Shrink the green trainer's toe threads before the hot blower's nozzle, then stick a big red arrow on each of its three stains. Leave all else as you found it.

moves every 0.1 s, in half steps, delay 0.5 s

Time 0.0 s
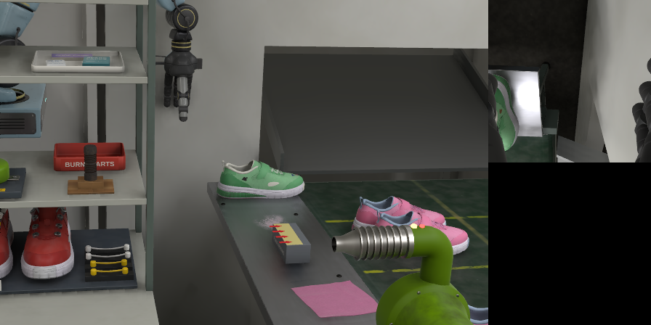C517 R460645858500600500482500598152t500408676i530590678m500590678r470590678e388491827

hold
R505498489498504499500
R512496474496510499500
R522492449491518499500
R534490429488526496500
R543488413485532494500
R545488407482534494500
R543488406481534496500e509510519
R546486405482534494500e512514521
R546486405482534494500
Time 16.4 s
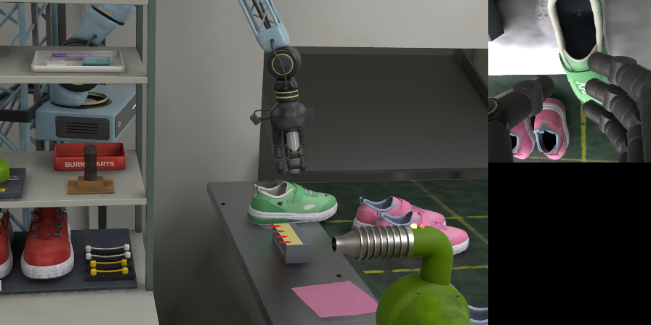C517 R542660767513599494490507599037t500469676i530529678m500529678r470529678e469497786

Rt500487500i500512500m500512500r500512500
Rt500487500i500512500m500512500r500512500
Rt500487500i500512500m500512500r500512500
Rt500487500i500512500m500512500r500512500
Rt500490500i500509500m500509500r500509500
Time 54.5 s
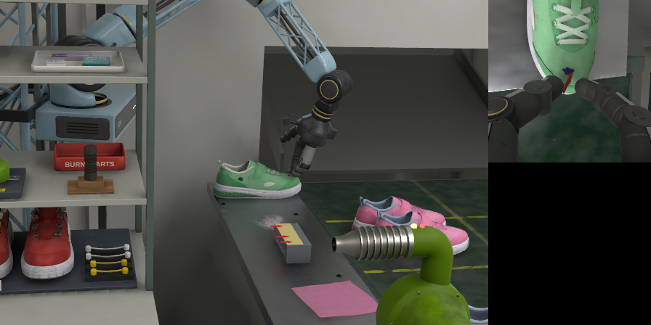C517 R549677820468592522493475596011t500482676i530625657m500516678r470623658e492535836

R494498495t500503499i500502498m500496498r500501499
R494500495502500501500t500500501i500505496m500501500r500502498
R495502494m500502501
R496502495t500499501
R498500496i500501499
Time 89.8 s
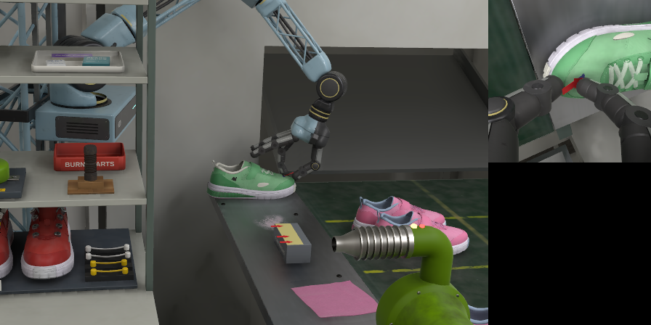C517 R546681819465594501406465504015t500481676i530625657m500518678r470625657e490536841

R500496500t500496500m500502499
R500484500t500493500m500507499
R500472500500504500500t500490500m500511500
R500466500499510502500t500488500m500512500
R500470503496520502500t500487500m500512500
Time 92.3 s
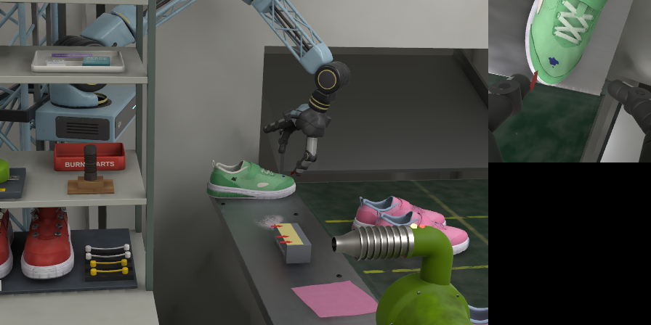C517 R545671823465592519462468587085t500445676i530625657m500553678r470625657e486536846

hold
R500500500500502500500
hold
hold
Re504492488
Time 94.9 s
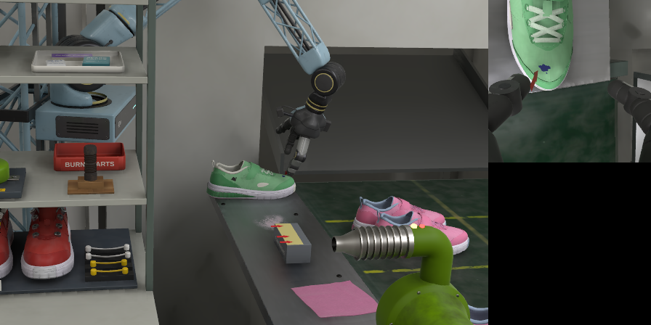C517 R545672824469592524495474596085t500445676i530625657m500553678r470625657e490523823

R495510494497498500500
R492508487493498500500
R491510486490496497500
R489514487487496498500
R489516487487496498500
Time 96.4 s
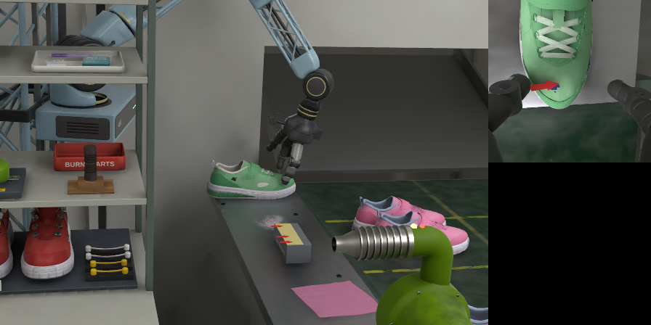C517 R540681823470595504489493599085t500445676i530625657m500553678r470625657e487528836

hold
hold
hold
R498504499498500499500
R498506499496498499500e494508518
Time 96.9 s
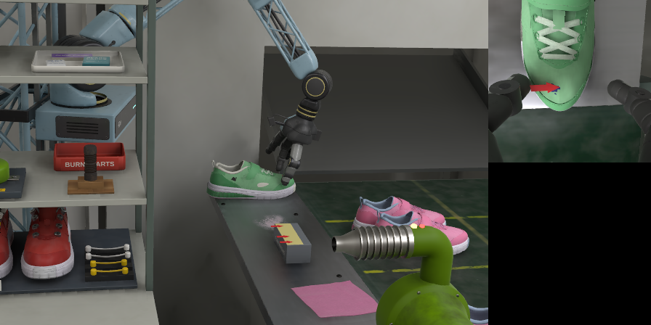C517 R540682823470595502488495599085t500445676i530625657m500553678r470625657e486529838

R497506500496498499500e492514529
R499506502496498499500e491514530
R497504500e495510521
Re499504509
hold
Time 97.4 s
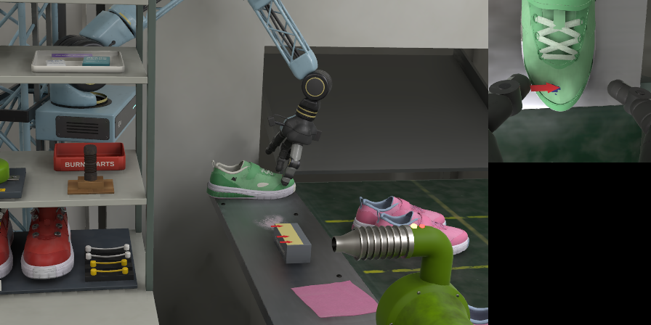C517 R540683823471596501488495599085t500445676i530625657m500553678r470625657e486529839

hold
R501500488
R502502480
R502502480
hold
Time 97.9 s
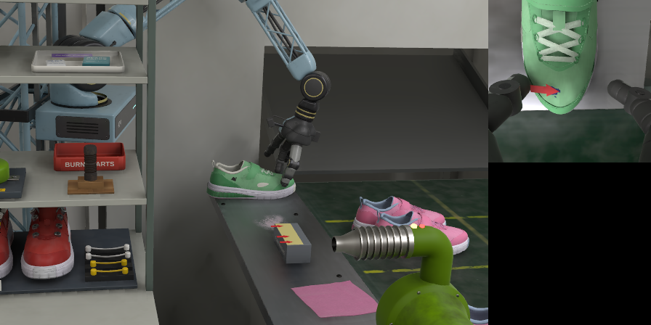C517 R539684823471596498487498599085t500445676i530625657m500553678r470625657e485531844

hold
hold
hold
hold
R498498506
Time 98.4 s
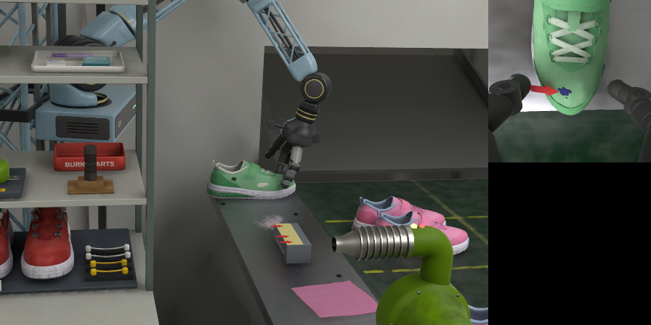C517 R540684820471596498487498599085t500445676i530625657m500553678r470625657e486532843

R499498512
R498498516
R499500514
R506502512
R515504506
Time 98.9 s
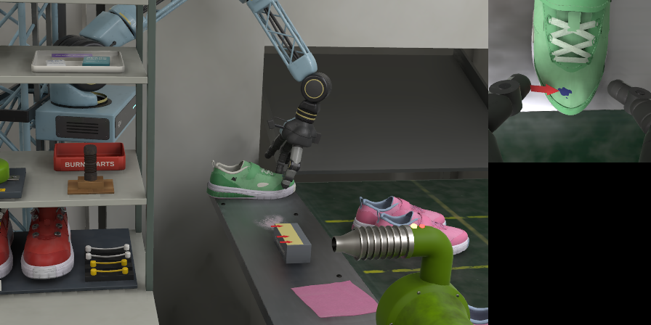C517 R540684820471596498487498599085t500445676i530625657m500553678r470625657e486532843

R518506506
R518506506
R513506509
R512504511
R510502510
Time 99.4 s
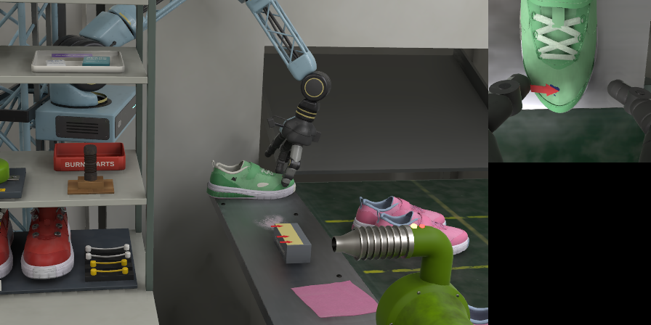C517 R540684824471596498487498599085t500445676i530625657m500553678r470625657e485532844

R507500507
hold
Rt500499500
hold
hold
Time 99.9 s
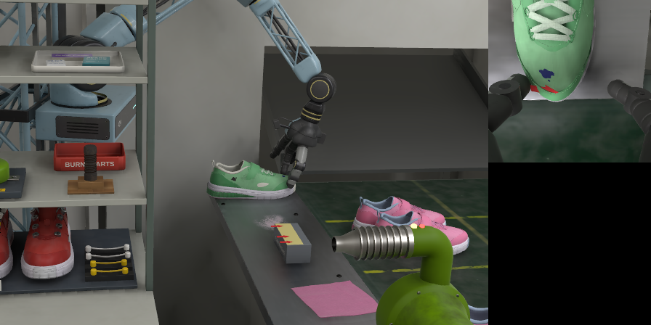C517 R544685826471596498487498599085t500445676i530625657m500553678r470625657e487535845

R498496499
R500488497t500502500m500498500
R501476496t500505500m500494500
R501468496503500500500t500509500m500491500
R500464493508502496500t500511500m500489500e491462469
R500466490515502493500t500512500m500488500
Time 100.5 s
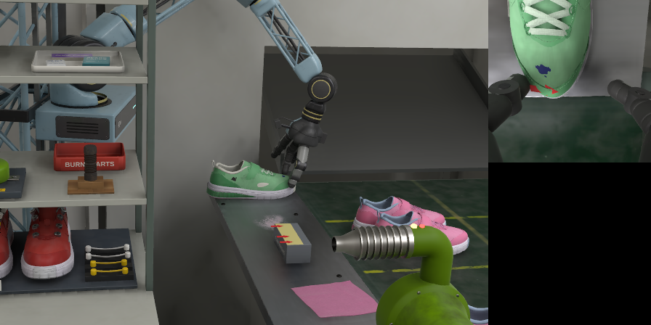C517 R545685826471596498487498599085t500444676i530625657m500553678r470625657e487536846

R498468486519502491500t500512500m500488500
R495474486519504491500t500512500m500488500
R495480484519504491500t500512500m500489500
R491484481517502493500t500512500m500489500
R490488480516502492500t500512500m500489500
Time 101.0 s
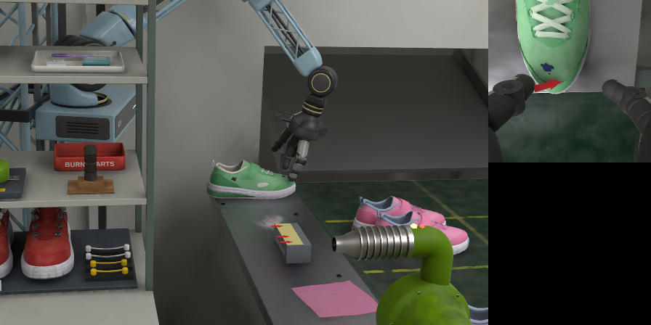C517 R545680826472596500487496599071t500451676i530625657m500545678r470625657e485531843

R490488480516502492500t500502500m500498500
R490488480516502492500t500509497i500497502m500487496r500496504
R491488479516502492500t500502500i500499500m500499500r500500501
R490490483516502492500t500505500i500500499m500497501
R490492483515502493500i500502498r500501499
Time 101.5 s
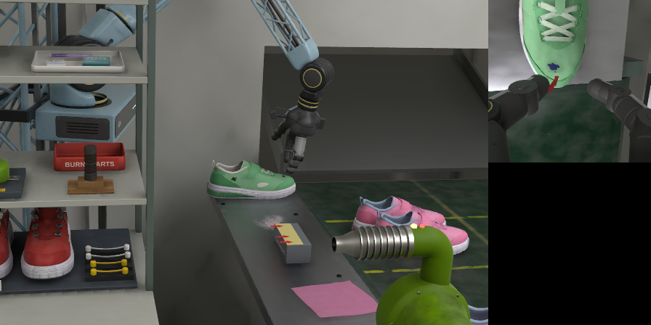C517 R544673822479597516489481598038t500467676i530625657m500529678r470625657e483520830

R492498487514502495500t500505499i500500501m500492498r500499500
R497504490514502495500t500513495i500497503m500479491r500497503
R496514495514502495500t500501500i500500501m500499500r500502498
R498516496514502495500i500501499m500507503
R498514499511502495500
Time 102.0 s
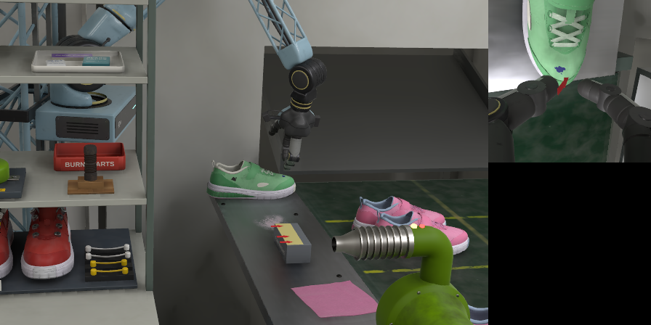C517 R541671818487595530488469594021t500476675i530623658m500520677r470624658e483513817

R500508497
R500504500504500498500t500498501
hold
hold
Rt500501500m500498500
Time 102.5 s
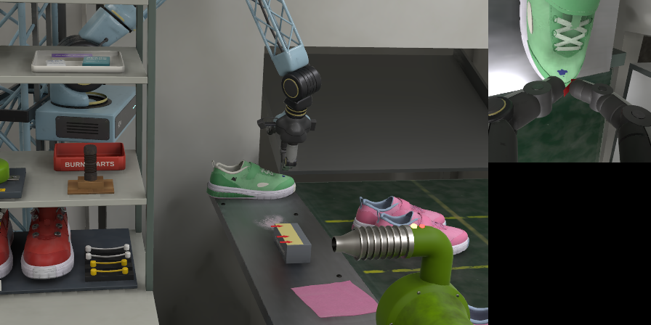C517 R540672816492591541488459590008t500482674i530623658m500513676r470622659e485513808

Rt500505500m500495500
hold
Rt500505500m500496500
Rt500505498i500498502m500492497r500498501
Rt500501500i500501500m500499500r500501500
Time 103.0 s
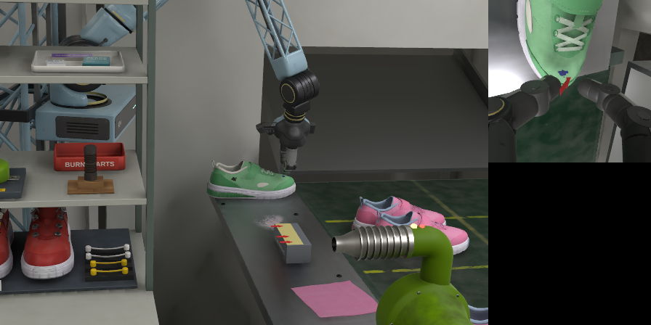C517 R540673816494590544488456589018t500478676i530625657m500519678r470624657e486513805

hold
hold
hold
hold
R501512498
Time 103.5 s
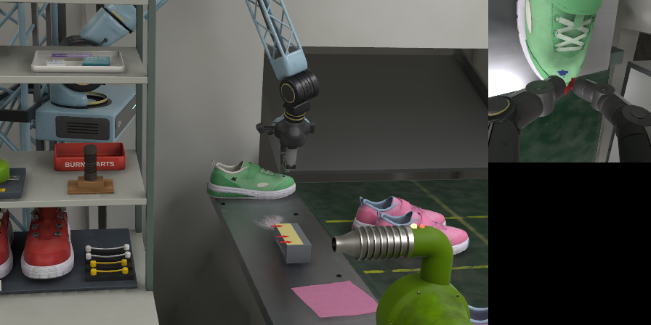C517 R540673816494590544488456589004t500484675i530624657m500512677r470623658e486513805

R502522497
R502526497
R500520497
R498512496503500500500
R497508493507500500500
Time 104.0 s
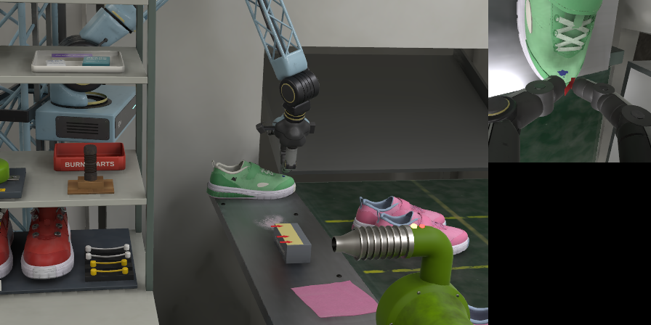C517 R540673816494590544488456589007t500484676i530624657m500513678r470625657e486513805

R496506492509500501500
R496506495509502501500
R497504498507500500500
hold
hold
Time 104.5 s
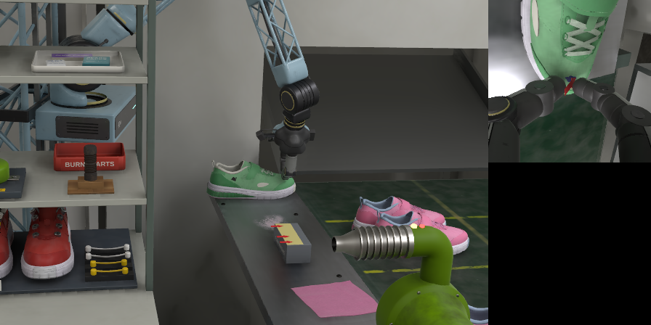C517 R541678815494589545488455588007t500484676i530624657m500514678r470625657e490517805

R500500500
hold
hold
hold
hold
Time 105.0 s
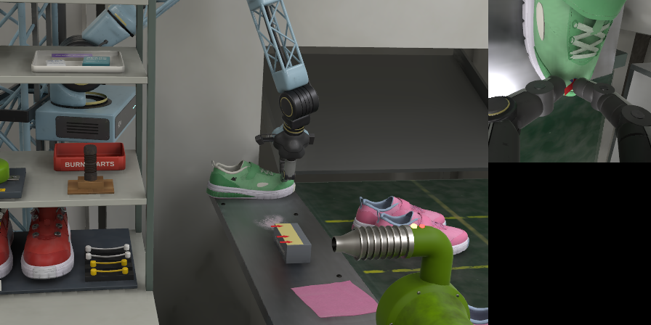C517 R540679814493586550488450586007t500484676i530624657m500514678r470625657e492519800

hold
hold
R500502500497500500500
R498502499494500501500
R498504499493500500500
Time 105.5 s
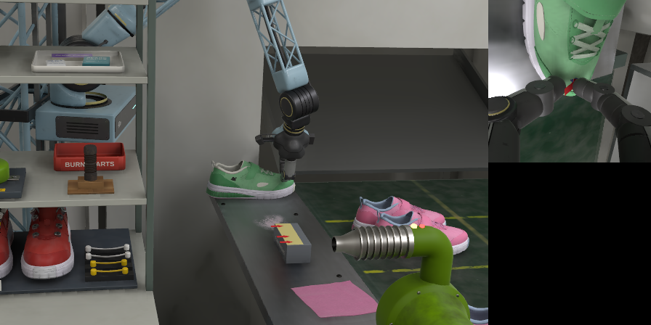C517 R540680814493586550488450586007t500484676i530624657m500514678r470625657e492519800

R500504497494500498500
hold
hold
Rt500501500
hold
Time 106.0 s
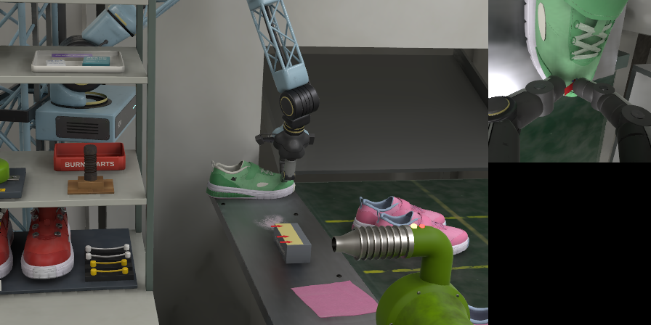C517 R540680814493588548488452587007t500484676i530624657m500514678r470625657e492519801

hold
R500502500
R500506497504500501500t500499500m500501500
R500508493512500501500t500498500m500502500
R503510490518502503500
R503510490522502504500m500500499
R502510494522500504500
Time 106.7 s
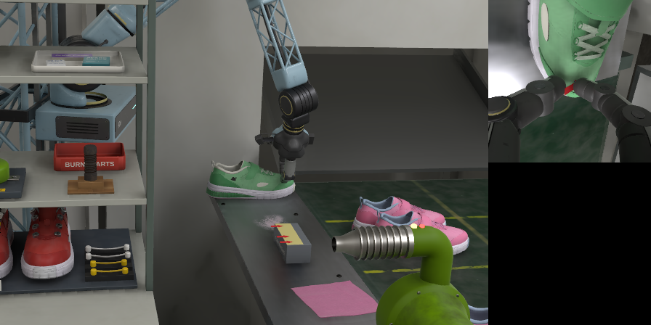C517 R540680814494588546488453588007t500484676i530624657m500514678r470625657e492518802

R501506496514500501500m500498499
hold
Rm500496499
R500502500
hold
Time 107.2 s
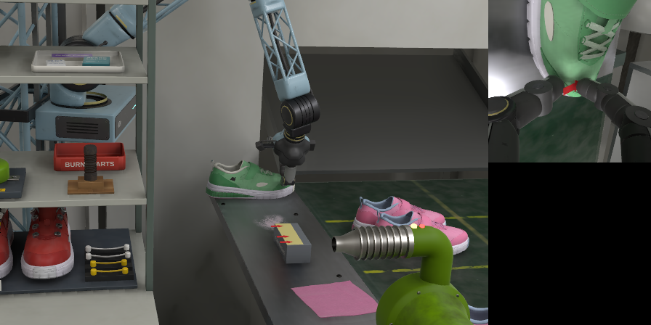C517 R540682812492582557490442581013t500482676i530624657m500518678r470625657e496522795

Rm500496500
hold
hold
hold
R500504497504498501500t500498500m500497499
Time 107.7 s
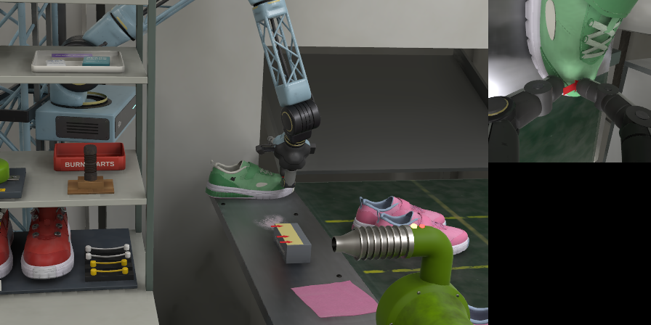C517 R540682812492579561490439578013t500482676i530624657m500518678r470625657e498524791

R499506494506498502500m500497498
R500510493507500500500t500496500m500500498
R499508494507500500500m500499498
R498506496504500501500
hold
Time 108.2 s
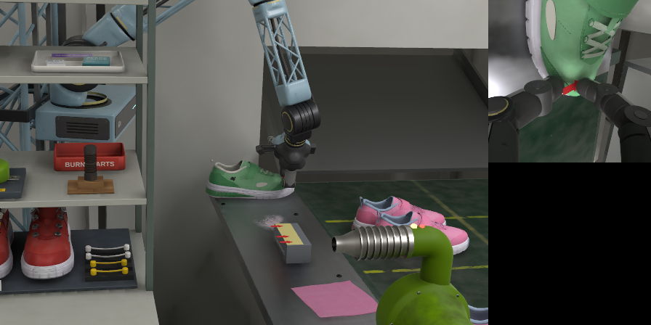C517 R540682812492579561490439578012t500482676i530624657m500517679r470625657e498524791

hold
R500502500m500496499
hold
hold
Rm500496499
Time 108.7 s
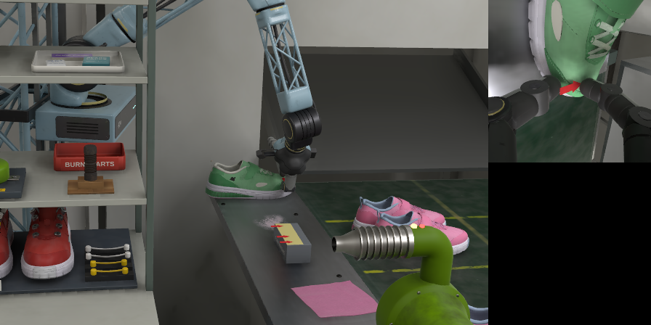C517 R540683811491575565490434574020t500478676i530624657m500521678r470625657e501527787

hold
R500500500m500495499
R502490501494500505500
R502480504487500511500t500502500m500499500
R503472510481500516500t500503499i500500499m500498499r500500501
R502474514476498520500t500507498i500498502m500493498r500495504
R504478518472496522500t500502500i500501499m500498501r500499501e482490573
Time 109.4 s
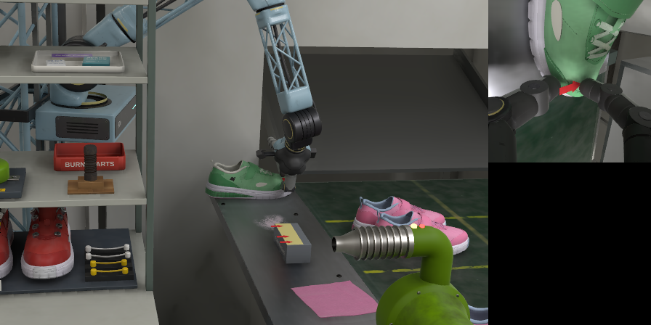C517 R540683811491575565490434574020t500478676i530624657m500521678r470625657e501528787

R504484522470494521500t500504501m500498502
R503490520468492517500m500499502
R503494517469492515500t500504500m500496500
R502498511479494509500t500505500m500494500
R501502506t500505500m500495500
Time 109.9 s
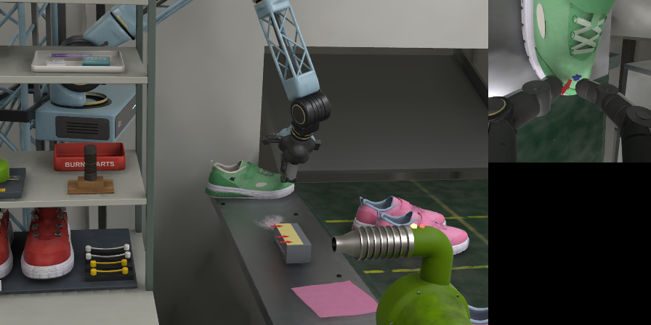C517 R540678812481582554497444583010t500481675i530621660m500515676r470622660e497524797

Rt500505500m500495500
Rt500501499m500497499
Rt500508496i500500499m500486493r500501499
Rt500516492i500496503m500475486r500498502
Rt500520490i500493506m500469482r500494505
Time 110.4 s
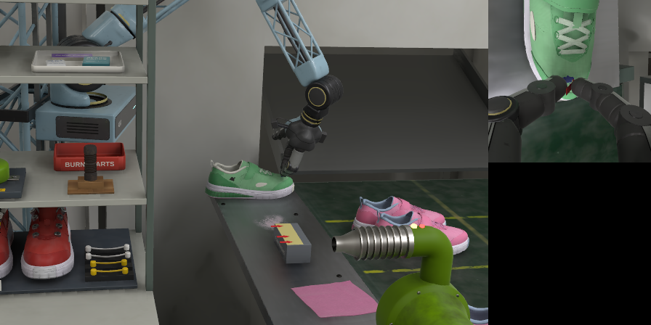C517 R541677816469589533498464593002t500486676i530622659m500511678r470621660e494525815

Ri500493505m500471483r500492506
R499498502t500514493i500497502m500477488r500494504
R501496506507502500500t500505498i500502499m500492497r500501499
R500492510512504501500t500499500i500505497m500501500r500506495
R499494514513506502500t500499500r500504497
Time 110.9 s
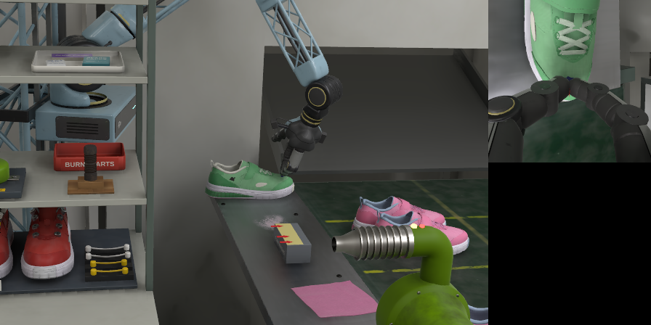C517 R541677816469589533498464593000t500489675i530617664m500507677r470619662e494525816

R497496518513504502500t500499500r500502499
R498500513509502501500t500499500i500501500m500500499r500502499
R499504502t500498500i500499501m500501500r500501500
R498504496496498499500i500499501m500502499r500501499
R499504494491496499500t500498499i500499500
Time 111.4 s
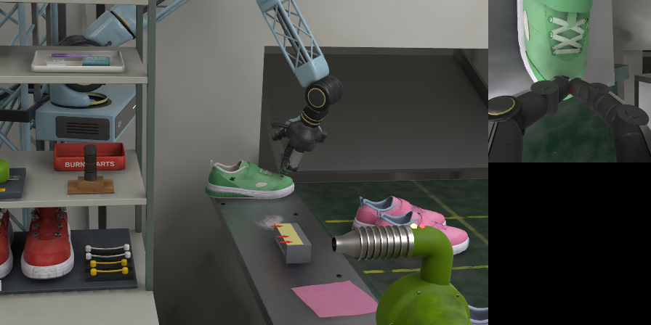C517 R541676817469587538500460592000t500488675i530616665m500509678r470617663e494525814

R499504494487496498500i500501499m500501500r500501499
R499506492484496498500
R497506493484496498500
R499508494482494497500t500500501i500506495m500501500r500502499
R499508494481494496500i500507495m500501500r500503497
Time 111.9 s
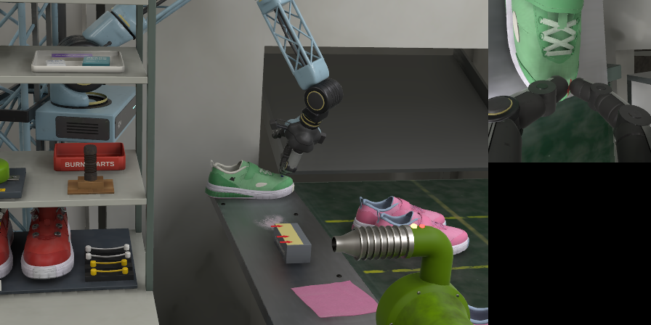C517 R540676819469586541500457590001t500486675i530616665m500510677r470619662e495525812

R498506496482494497500t500500501i500509492m500502501r500504497
R498506496488496499500i500508493
R499506494r500505496
hold
hold
